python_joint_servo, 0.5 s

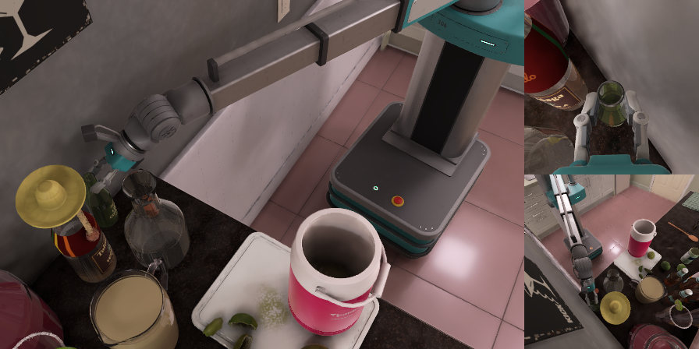R joints 17 201 252 -11 -35 13, 1087 -347 152, 75 -35 -56, -42 -91 1, 27. Torso joints 683. Camera 1318 287 980, -45 -37 -82, -62 79 -1
arm.servo_j([0.303, 0.201, 0.252, -0.195, -0.612, 0.227])
arm.gripper.move(0.027)
torso.move(0.683)

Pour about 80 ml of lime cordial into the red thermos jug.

arm.servo_j([0.324, 0.189, 0.240, 0.098, -0.603, -0.137])
arm.gripper.move(0.000)
torso.move(0.685)
